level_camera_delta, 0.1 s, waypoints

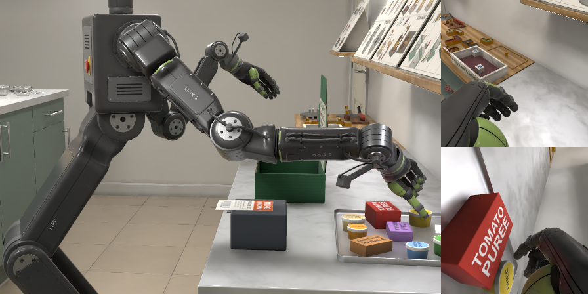R 436 372 1404, 64 77 -5, 9 -1 100, 43, tips 15 7 124, 15 86 126, 6 44 75, -10 40 66, -22 39 60. L 164 185 2188, 55 74 -39, -57 0 -82, 62, tips 15 -9 125, 21 -85 126, 4 -86 125, -12 -86 122, -27 -88 109. Base. Camera 415, 0 17 99, 100 0 0

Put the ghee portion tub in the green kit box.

R500516500500500500499t500504500i500498500m500501500r500501499l500499500 L500499500501500499500t500500500i500500499m500501500r500500500l500500500 B501500500
